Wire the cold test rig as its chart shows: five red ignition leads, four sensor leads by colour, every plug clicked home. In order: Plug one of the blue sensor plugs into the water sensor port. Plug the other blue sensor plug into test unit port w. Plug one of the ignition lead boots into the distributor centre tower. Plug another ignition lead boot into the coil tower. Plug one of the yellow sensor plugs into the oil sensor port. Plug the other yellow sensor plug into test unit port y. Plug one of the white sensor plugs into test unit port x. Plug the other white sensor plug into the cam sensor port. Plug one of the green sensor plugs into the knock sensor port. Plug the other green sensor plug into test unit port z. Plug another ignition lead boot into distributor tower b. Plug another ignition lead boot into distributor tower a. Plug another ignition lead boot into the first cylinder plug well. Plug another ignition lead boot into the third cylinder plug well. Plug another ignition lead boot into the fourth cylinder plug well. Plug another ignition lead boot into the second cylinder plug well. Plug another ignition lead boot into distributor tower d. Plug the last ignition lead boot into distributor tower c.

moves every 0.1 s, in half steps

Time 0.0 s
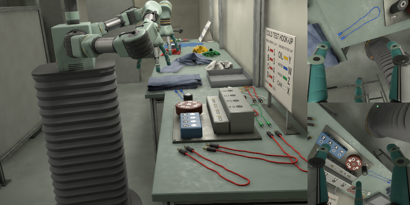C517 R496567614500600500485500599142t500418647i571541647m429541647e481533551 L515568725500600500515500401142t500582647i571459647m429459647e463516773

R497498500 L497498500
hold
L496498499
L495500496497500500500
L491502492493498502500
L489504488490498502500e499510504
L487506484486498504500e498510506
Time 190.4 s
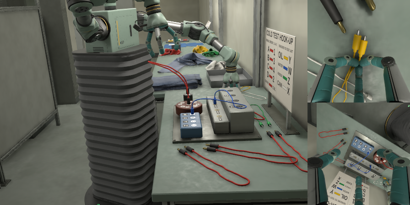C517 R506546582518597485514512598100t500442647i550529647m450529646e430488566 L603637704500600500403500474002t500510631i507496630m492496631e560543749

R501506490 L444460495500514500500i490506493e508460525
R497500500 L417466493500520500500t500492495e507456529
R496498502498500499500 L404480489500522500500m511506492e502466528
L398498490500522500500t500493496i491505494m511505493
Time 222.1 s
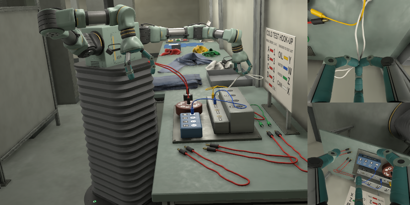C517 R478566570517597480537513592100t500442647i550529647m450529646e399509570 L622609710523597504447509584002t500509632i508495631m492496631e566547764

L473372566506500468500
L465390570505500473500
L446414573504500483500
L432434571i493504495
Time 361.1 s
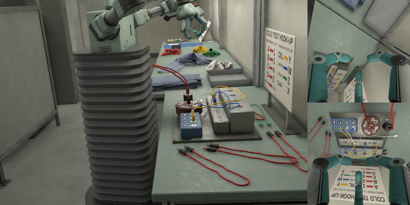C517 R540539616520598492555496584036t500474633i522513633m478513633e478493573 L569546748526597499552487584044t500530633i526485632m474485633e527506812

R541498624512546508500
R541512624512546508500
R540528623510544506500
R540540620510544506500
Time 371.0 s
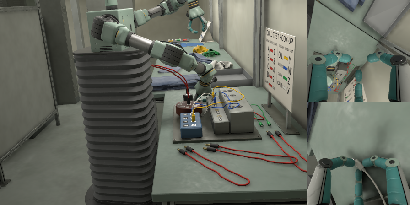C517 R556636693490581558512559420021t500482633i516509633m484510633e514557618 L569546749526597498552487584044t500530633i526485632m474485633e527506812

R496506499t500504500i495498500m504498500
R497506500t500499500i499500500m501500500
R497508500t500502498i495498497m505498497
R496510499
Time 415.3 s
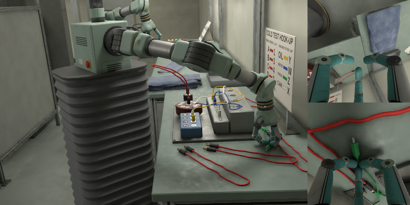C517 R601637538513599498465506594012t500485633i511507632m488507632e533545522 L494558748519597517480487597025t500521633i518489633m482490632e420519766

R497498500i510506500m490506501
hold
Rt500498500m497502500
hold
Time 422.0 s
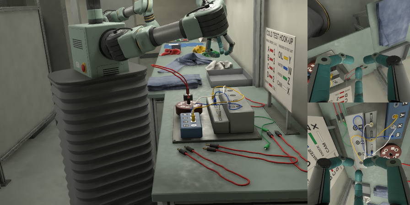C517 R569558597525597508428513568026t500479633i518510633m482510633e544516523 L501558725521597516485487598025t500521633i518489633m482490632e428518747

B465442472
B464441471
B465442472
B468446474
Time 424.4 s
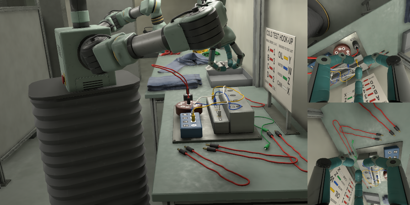C517 R561559528526596504438513577026t500479633i518510633m482510633e527516459 L512559665523597513499487599025t500521633i518489633m482490632e443519697

R497544500e505546504 L497544500e506546500
R497558500e503556503 L497558500e504558501
R498556499e503556503 L498556499e504558498
R498554499e503558503 L498554499e504558498
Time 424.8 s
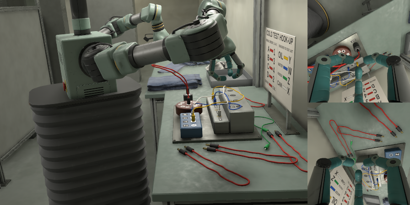C517 R561568528526597504438513577026t500479633i518510633m482510633e527524459 L512568665522597513499487599025t500521633i518489633m482490632e443527697

R498552499e502558504 L498552499e504556498
R498552499e502558504 L497554500e504558498
R497556500e502560504 L497556500e504560498
R497550500e503558505 L497552500e504560498
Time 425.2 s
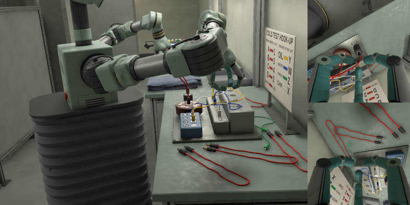C517 R561577528526597504438513577026t500479633i518510633m482510633e527533459 L512578665523597513499487599025t500521633i518489633m482490632e443536697

R497538500e503550505 L498538499e505550497
L498520499
hold
hold
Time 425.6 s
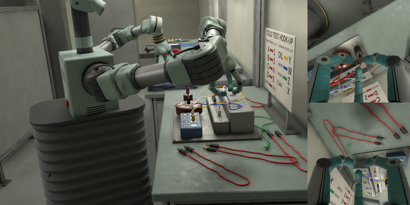C517 R561581528526596504438513577026t500479633i518510633m482510633e527539459 L512581665523597513499487599025t500521633i518489633m482490632e443542697

hold
hold
hold
R506486500500506503500t500495500i505503500m496503500
R517472501503514505500
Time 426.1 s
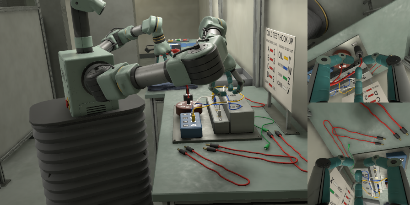C517 R561580528525597504439513578030t500476633i520511633m480511633e527539459 L512581665523597513499487599025t500521633i518489633m482490632e444542697

R546464505505528512500
R573468507507540516500
R597486509507548519500
R607508510506552518500
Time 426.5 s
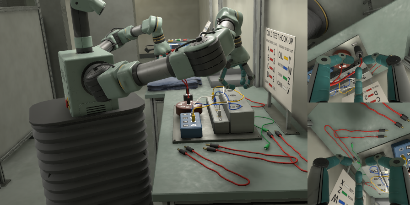C517 R573576529517599503456505590036t500474633i523513633m478513633e530535466 L512581665523597513499487599025t500521633i518489633m482490632e444542697

R610534509504550517500
R606556511503548515500
R597578509503546515500
R587596508501542514500
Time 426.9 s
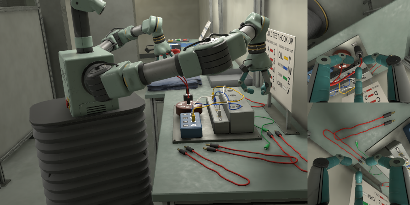C517 R590585531507600502481500598036t500474633i523513633m478513633e536537478 L512582665523597513499487599025t500521633i518489633m482490632e443542697

R574614505500538513500
R561628505499534510500
R546640502499528507500
R531642500499522504500
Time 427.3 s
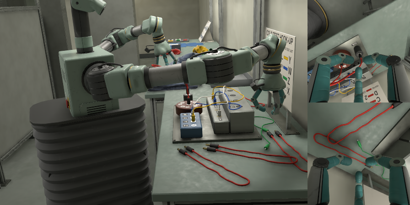C517 R600605532501600500500500600036t500474633i523513633m478513633e542548490 L512582665523597513499487599025t500521633i518489633m482490632e443542697

R517624499499514502500
R507596501
R500556500500504500500
hold
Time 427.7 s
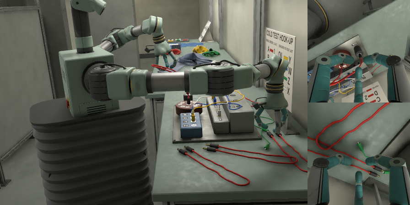C517 R602620532500600500505500600036t500474633i523513633m478513633e543558493 L512582665523597513499487599025t500521633i518489633m482490632e443542697

hold
hold
hold
R491514495
R484530491500502500500
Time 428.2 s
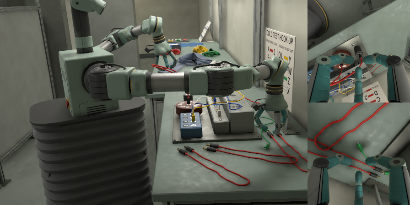C517 R601622532500600500505500600036t500474633i523513633m478513633e543559493 L512582665523597513499487599025t500521633i518489633m482490632e443542697

R478546486500504500500
R476550485500506500500
R476550485
R478550486500504500500
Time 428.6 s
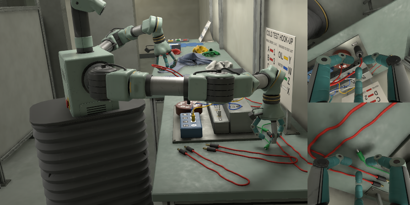C517 R598631530500600500508500600036t500474633i523513633m478513633e542563488 L512582665523597513499487599025t500521633i518489633m482490632e443542697

R482546490
R488544495
R494534498
R496524499t500505500i496498500m504498500
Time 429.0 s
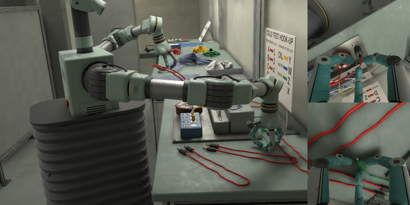C517 R596638529499600500508500600036t500474633i523513633m478513633e541567487 L512582665523597513499487599025t500521633i518489633m482490632e443542697

R494512500t500513500i490494500m510494500
R493506502i490494500m510494500
R489504504t500510500i490494500m510494500
R489504504t500498498i497498497m502499497
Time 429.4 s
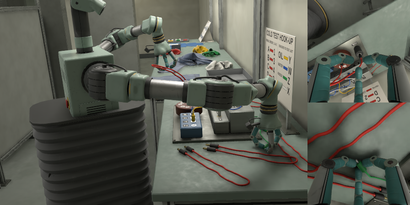C517 R596639530500600500509500600015t500486634i514508634m487507633e541568487 L512581665523597513499487599025t500521633i518489633m482490632e443542697

Rt500501496i493496494m506498494
R494504500500500500500t500504494i490494491m509496491
R496492499i491495493m509497494e502490504
R494480495m507499496
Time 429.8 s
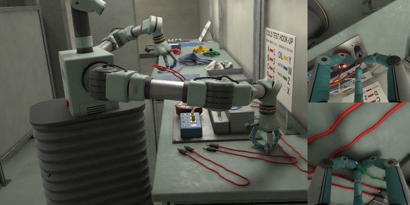C517 R595639530500600500509500600012t500485629i513508630m489504628e541568486 L512582665523597513499487599025t500521633i518489633m482490632e443542697

R479472475t500503498i492494494m505501498
R463472451
R449480430
R442488420
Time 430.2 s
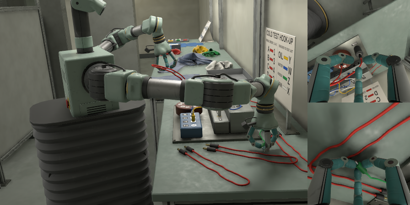C517 R590635523500600500509500600012t500485630i514508630m489504629e539565478 L512582665523597513499487599025t500521633i518489633m482490632e443542697

R441494418i492493494m506502498
R441496418m506502499
R441498418t500501500i495495496m502504501
R441502418
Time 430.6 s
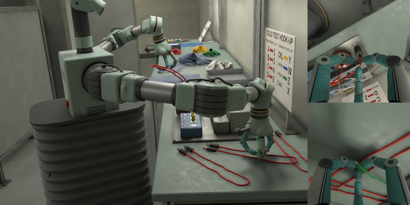C517 R581635510500600500509500600013t500485630i514507631m489505630e532564463 L512581665523597513499487599025t500521633i518489633m482490632e443542697

R439506420
R443508422
R452512436i494494496
R465514452i496496497m502502500
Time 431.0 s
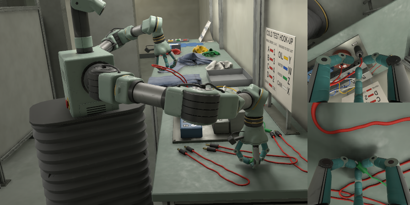C517 R572637498500600500509500600014t500485630i515507631m489505630e523564450 L512581665523597513499487599025t500521633i518489633m482490632e443542697

R478510473t500501500i498499499m501501500
Rt500499500i500501500m499500500
Rt500498500i501501500m498501500
R497498500t500496500i503501500m497502500
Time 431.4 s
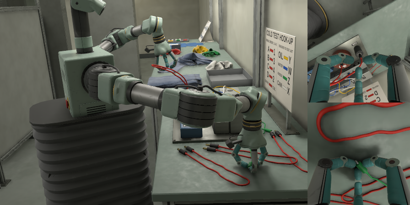C517 R571638495500600500509500600016t500484631i516509632m487505630e520564448 L512581665523597513499487599025t500521633i518489633m482490632e444542697

Rt500495500i504501499m496503500
Rt500494501i506503500m493505501
Rt500495501i504503501m493505502
Rt500496501m495504502
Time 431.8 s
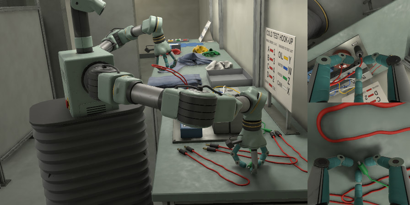C517 R571638495500600500509500600031t500477631i521511632m480510631e520564448 L512581665523597513499487599025t500521633i518489633m482490632e444542697

Rt500498501
R497494500
R497478500
R497460500t500504501i497499501m503499501
R502454501496506502500t500503499i497499499m503499499
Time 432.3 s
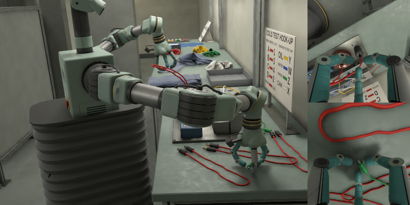C517 R571636495500600500508500600032t500476632i521512632m479512632e520564447 L512582665523597513499487599025t500521633i518489633m482490632e444542697

R505458504489512507500t500503500i498499500m502499500
R509466508478520513500t500502499i497498498m503498498
R517470511469528518500t500506497i493496496m507496496
R521474515462534520500t500500499i498499500m502499500
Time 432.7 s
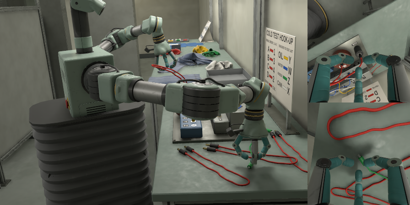C517 R571631496495600494515507599025t500479632i518510631m482510631e525560453 L512581664523597513499487599025t500521633i518489633m482490632e444542697

R525480516458538519500t500503499i495497498m505497498
R525486516456538518500t500497503i503502503m496502503
R525492516455536517500t500498502
R524496515453536515500
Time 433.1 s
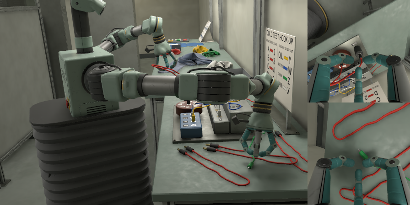C517 R575628497481595474533531589021t500481632i515509631m485509631e535556470 L512582665523597513499487599025t500521633i518489633m482490632e444542697

R521500515453534512500
R518502513459528508500
R511504509468520504500
R505502504480512502500
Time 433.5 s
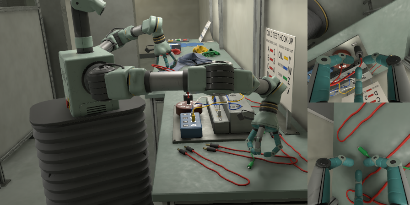C517 R579629500468583455545556570026t500479633i518510633m482510633e542557489 L512582665523597513499487599025t500521633i518489633m482490632e443542697

hold
hold
hold
hold
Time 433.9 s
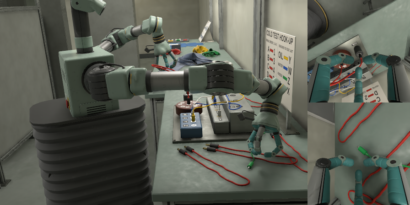C517 R579629500466581452547559566026t500479633i518510633m482510633e543557492 L512581665523597513499487599025t500521633i518489633m482490632e443542697

hold
R481508497500498500500
R465518494
R452526491500496500500
R451528490
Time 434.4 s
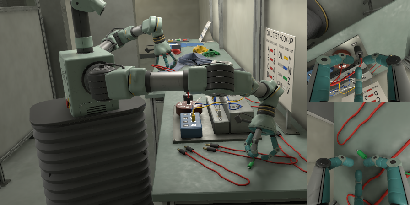C517 R577631499467581452546559566026t500479633i518510633m482510633e542558488 L512582665523597513499487599025t500521633i518489633m482490632e443542697

R462528492
R477528493
R488522495
R494516498t500505500i496498500m504498500
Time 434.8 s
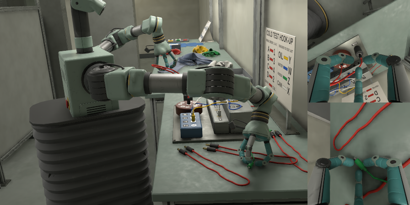C517 R571636498467581451545559567026t500479633i518510633m482510633e541559485 L512581665523597513499487599025t500521633i518489633m482490632e443542697

Rt500506500i491495500m509495500
R497508497i496498500m506497500
R497508497t500504500i495498500m505498500
R498508496t500499500i499501499m501501499
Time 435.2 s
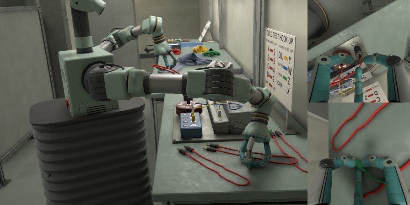C517 R571637498467581452545558567014t500484633i513506633m487506633e541560485 L512582665523597513499487599025t500521633i518489633m482490632e443542697

R497510497t500502498i494498496m506498496
R498512496
Ri494499498m505499498
R497508497t500503499i495500498
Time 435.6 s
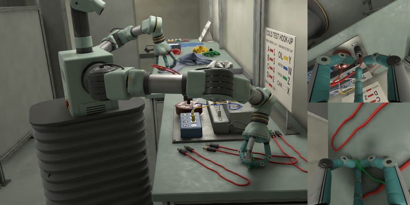C517 R571637498468581452546558567013t500484631i513504632m487504632e541560485 L512582665523597513499487599025t500521633i518489633m482490632e444542697

R495500496
R497490495
R497478495
R498464496i494500497m506500497
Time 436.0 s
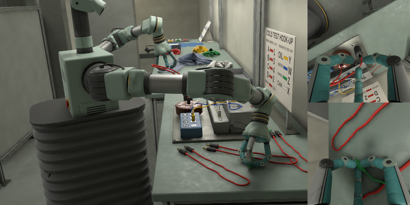C517 R571637498467581451545559567011t500486631i513505632m487505632e541560484 L512582665522597513499487599025t500521633i518489633m482490632e444542697

R496452499t500501500i493499497m507499497
R494448500t500502499i493498496m507498496
R497452500i492497495m508498495
R498460499t500502499i491497495m509497495
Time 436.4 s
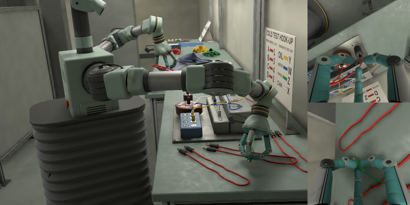C517 R571629498467581451546559567011t500487630i513505632m487505632e540554483 L512581665523597513499487599025t500521633i518489633m482490632e443542697

R498474499t500502499i490497494m509497494
Ri489497493m510497493
Rt500502499m511496493
Rt500502499i488496492m512496492
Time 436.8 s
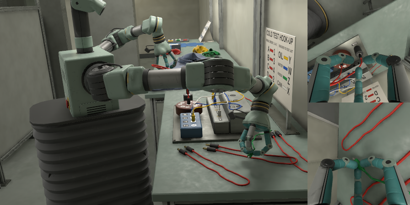C517 R571626498467581451545559567010t500488629i512505632m487505632e540552483 L512582665523597513499487599025t500521633i518489633m482490632e443542697

Rt500503499i487496491m513496491
hold
R497486500i486495490m514495490
R497462503
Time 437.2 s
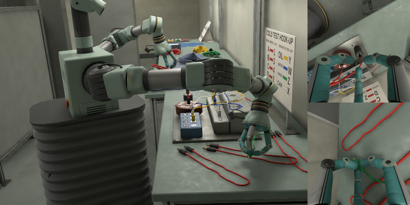C517 R571626498467581451545559567009t500489629i512505632m487504632e540552483 L512582665523597513499487599025t500521633i518489633m482490632e443542697

R497428513502502491500
R495392527506506481500m514496490
R493372549507510470500i486496490
R489370569510514464500
